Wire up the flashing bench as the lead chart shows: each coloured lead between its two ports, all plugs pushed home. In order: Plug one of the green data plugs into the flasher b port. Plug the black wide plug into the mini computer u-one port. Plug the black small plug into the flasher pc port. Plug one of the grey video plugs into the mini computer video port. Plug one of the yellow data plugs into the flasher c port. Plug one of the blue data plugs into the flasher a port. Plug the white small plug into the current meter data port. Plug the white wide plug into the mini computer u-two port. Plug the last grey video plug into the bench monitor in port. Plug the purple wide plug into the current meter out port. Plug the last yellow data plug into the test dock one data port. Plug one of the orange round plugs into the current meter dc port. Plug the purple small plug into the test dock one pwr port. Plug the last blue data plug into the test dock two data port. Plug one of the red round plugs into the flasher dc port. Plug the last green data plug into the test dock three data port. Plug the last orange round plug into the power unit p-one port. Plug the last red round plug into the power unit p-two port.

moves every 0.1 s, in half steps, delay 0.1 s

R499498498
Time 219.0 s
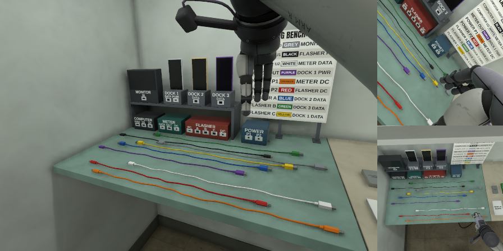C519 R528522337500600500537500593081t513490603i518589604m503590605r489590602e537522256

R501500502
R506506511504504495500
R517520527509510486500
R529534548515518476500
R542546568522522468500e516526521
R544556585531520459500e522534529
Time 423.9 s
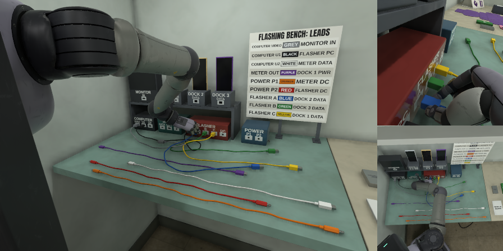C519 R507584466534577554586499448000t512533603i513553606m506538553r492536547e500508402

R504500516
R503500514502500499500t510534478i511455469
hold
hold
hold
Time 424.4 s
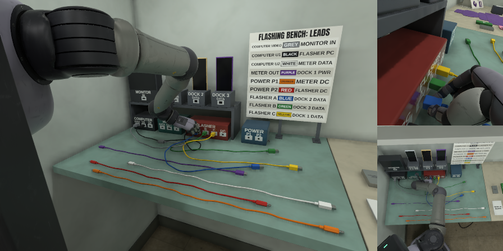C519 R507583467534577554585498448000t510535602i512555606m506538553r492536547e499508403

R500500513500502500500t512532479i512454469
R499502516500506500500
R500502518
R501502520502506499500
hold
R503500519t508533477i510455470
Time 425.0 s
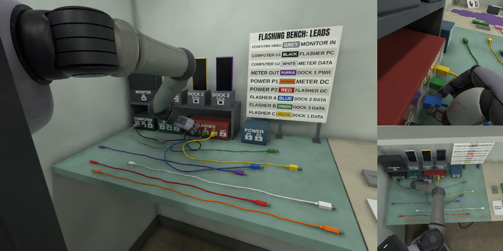C519 R507584467536577552583498445000t510535602i512555606m506538553r492536547e497509404

R503500519
hold
hold
Rt511530480i511453470
hold
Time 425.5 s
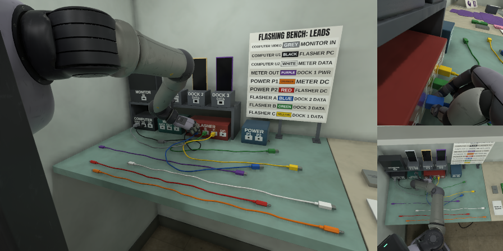C519 R507584469537577552583498444000t507538601i512557606m506538553r492536547e496509404

hold
R498500505t511526484i510456475
R496500502t510524487i509459478
R496498497t509522489i508461481
R495498496t508521490i507463483
R495498496i507464484
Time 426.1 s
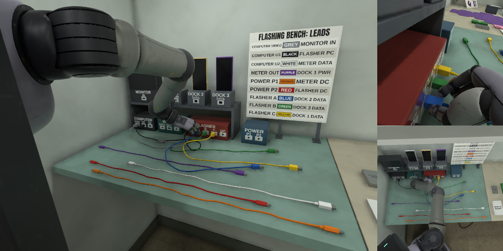C519 R507584468537577552583498444000t509536602i512556606m506538553r492536547e496509404

Rt507523489i506467485
Rt506523489i506469486
hold
Ri505470486
Rt506523489i506471487
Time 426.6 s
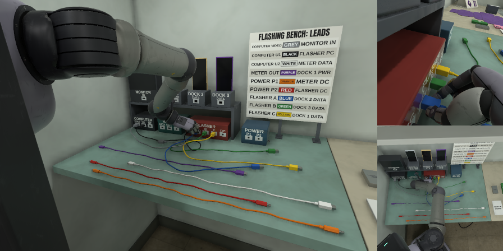C519 R507583468537577552583498444000t511533603i513554606m506538553r492536547e497509404

R496498502t507533480i508462478
R498498505t508537475i509458472
R497498508t508537474i510458472
R499498512
R500498513t509535476i510456471
R501498515
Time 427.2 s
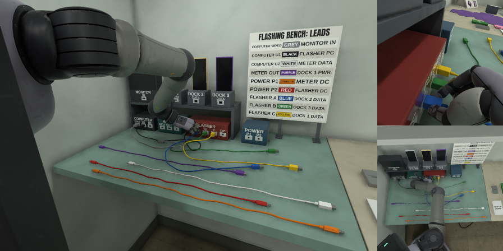C519 R507583468537577552583498444000t509536602i512556607m506538553r492536547e496509404

R501498515t510532478i511454470
R502500517
R503500519
hold
Rt512530480
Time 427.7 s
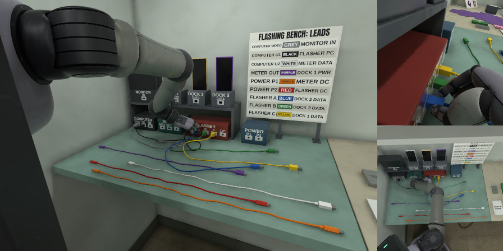C519 R507583469537577552583498444000t507538601i512557606m506538553r492536547e495509405

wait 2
R499498507t512526485i510455475
R498498501t512523487i509458478
R496498497t511521489i508460480
R495498494t511520490i508462483
Rt510520490i507464484
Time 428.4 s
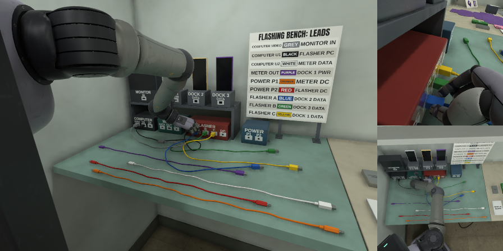C519 R507583469537577552583498444000t508537602i512557606m506538553r492536547e496509404

hold
Rt508521489i506467485
R496498500
hold
Rt507521490i505468486
R495498503t509530481i508459476
R497496506t510534477i510456472
R498496510t510535476i510456471
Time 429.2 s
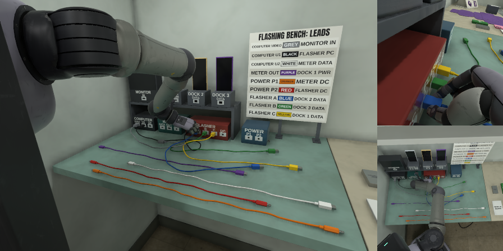C519 R507584468537577552583498444000t510535603i513555607m506538553r492536547e497509404

R499496512i510455470
R500498513
R499498516
R500498518t511532478
R501498520
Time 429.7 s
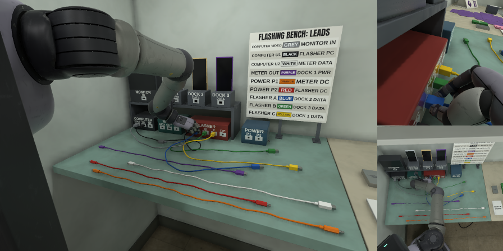C519 R507583469537577552583498444000t508538601i512558607m506538553r492536547e495509405

R504498521t512530480i512452469
R503498519
Rt510529480i511451470
hold
hold
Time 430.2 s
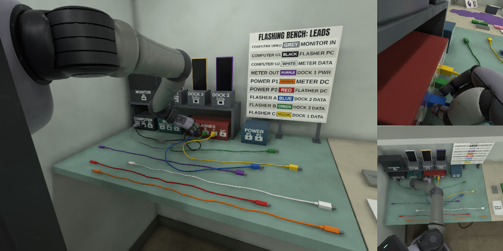C519 R507583470537577551582498443000t506540600i512559607m506538553r492536547e494510405

hold
R500498509t512526483i511452472
R499498503t511523486i509455476
R496498497t511520489i509457479
R494498492t510519490i508459481
Rt509518491i507461483
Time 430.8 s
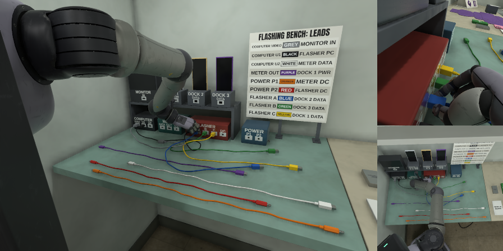C519 R507583469537577552583498444000t506539600i512559607m506538553r492536547e495509405

Ri507463484
Rt507519490i506465485
Ri506467485
Rt507519491i506467486
Rt507520490i506468486
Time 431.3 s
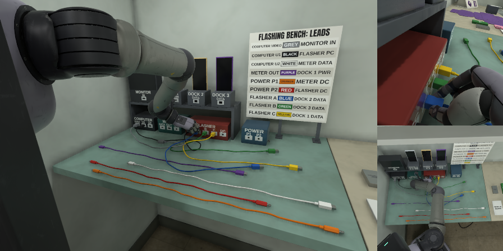C519 R507583469537577552583498444000t508536602i513556607m506538553r492536547e496509404

Rt504510496i503483495
Rt500501500i501500500
Rt500499500i500501500
Rt500497500i499502500
Rt500496500i499502499
